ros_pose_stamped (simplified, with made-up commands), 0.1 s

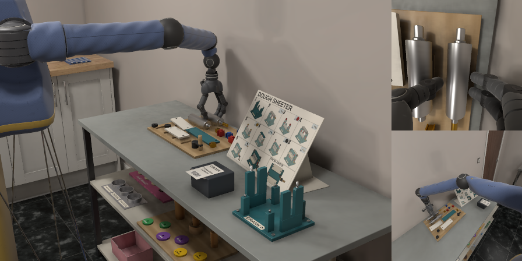R 901 186 54, -1 0 -100, 97 26 -1, 48, tips 0 -36 177, 15 34 178, -15 34 178. Base. Camera 196 -2004 812, 26 90 -34, 96 -28 -3
pose: {position: {x: 0.9007, y: 0.1861, z: 0.0543}, orientation: {x: -0.609, y: -0.793, z: 0.002, w: 0.004}}
gripper: {position: 0.0478}
thumb: {thumb_x: 0.0000, thumb_y: -0.0360, thumb_z: 0.1765}
index: {index_x: 0.0152, index_y: 0.0343, index_z: 0.1780}
middle: {middle_x: -0.0152, middle_y: 0.0343, middle_z: 0.1780}
base: {forward: 0.0000, left: 0.0000, turn_left: 0.000}

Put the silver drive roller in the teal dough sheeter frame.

pose: {position: {x: 0.9019, y: 0.1858, z: 0.0402}, orientation: {x: -0.610, y: -0.793, z: -0.001, w: 0.001}}
thumb: {thumb_x: 0.0000, thumb_y: -0.0362, thumb_z: 0.1773}
index: {index_x: 0.0152, index_y: 0.0336, index_z: 0.1780}
middle: {middle_x: -0.0152, middle_y: 0.0336, middle_z: 0.1780}
base: {forward: 0.0000, left: 0.0001, turn_left: 0.000}
